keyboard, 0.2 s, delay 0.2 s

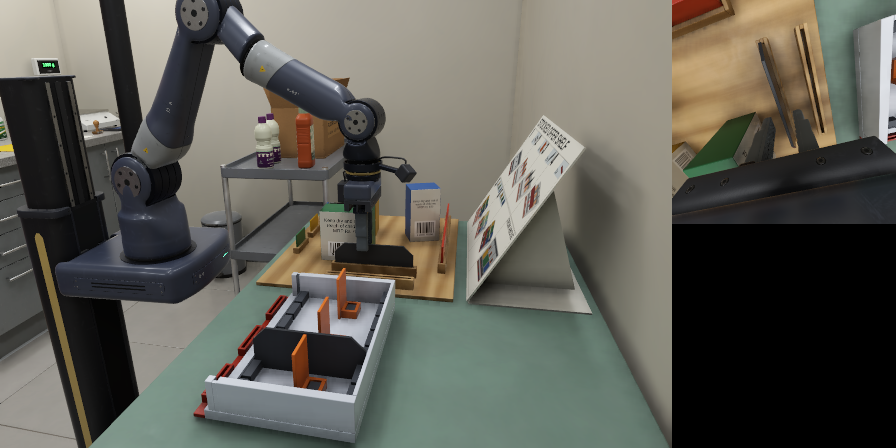R 42 320 848, 0 100 -1, -25 -1 -97, 27. Base. Camera 1254, -1 32 95, 100 3 0

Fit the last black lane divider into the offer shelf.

> d1 f4 x27
